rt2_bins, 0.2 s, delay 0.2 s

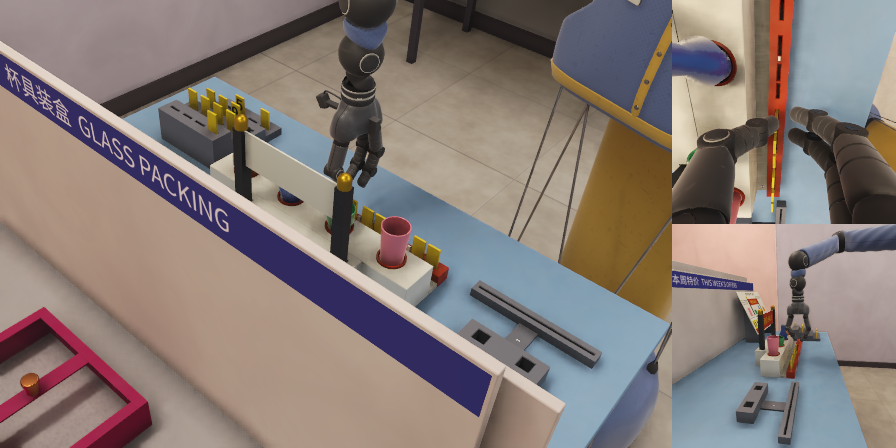R 651 -187 108, -2 -1 -100, -97 -26 2, 12, tips 0 -18 177, 15 17 178, -15 16 178. Base. Camera 1329 681 942, -45 -61 -65, -83 56 6

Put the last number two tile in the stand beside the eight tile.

0 136 93 135 128 125 128 234 128 128 128 128 128 128 128 128 128 128 128 128
